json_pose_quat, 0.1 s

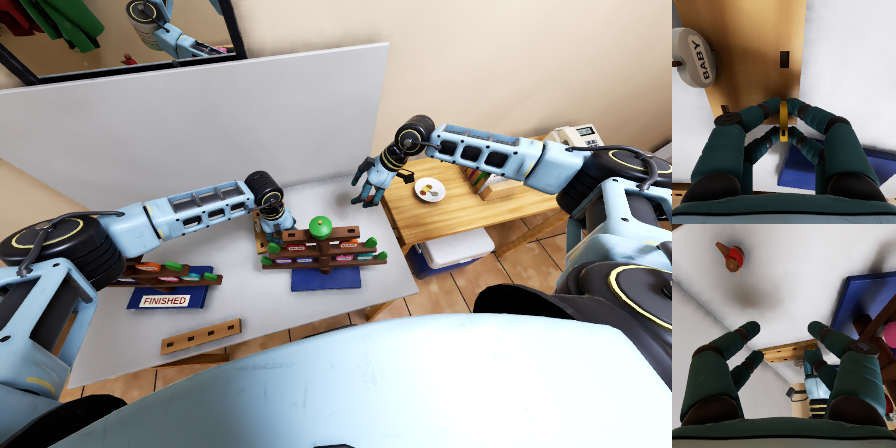R 484 -180 150, 12 41 -91, -96 29 0, 49, tips 19 -32 131, 19 33 131, -19 32 131, -19 -32 131. L 461 64 43, 0 0 -100, 4 -100 0, 1, tips 19 8 130, 19 -9 131, -19 -8 131, -19 9 130. Base. Head -14 60. Camera 119 -17 661, 48 -12 -87, -24 -97 0
{"right": {"position": [0.484, -0.180, 0.150], "rotation": [0.174, -0.584, 0.783, 0.129], "gripper": 0.049, "thumb": [0.019, -0.032, 0.131], "index": [0.019, 0.033, 0.131], "middle": [-0.019, 0.032, 0.131], "ring": [-0.019, -0.032, 0.131]}, "left": {"position": [0.461, 0.064, 0.043], "rotation": [0.000, 1.000, 0.019, -0.001], "gripper": 0.001, "thumb": [0.019, 0.008, 0.130], "index": [0.019, -0.009, 0.131], "middle": [-0.019, -0.008, 0.131], "ring": [-0.019, 0.009, 0.130]}, "base": [0.000, 0.000, 0.000], "head": [-0.243, 1.049]}

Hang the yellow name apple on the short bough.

{"right": {"thumb": [0.019, -0.033, 0.131], "middle": [-0.019, 0.032, 0.132], "ring": [-0.019, -0.033, 0.131]}, "left": {"position": [0.461, 0.063, 0.048], "gripper": 0.000, "thumb": [0.019, -0.016, 0.115], "index": [0.019, 0.027, 0.104], "middle": [-0.019, 0.027, 0.104], "ring": [-0.019, -0.026, 0.105]}}
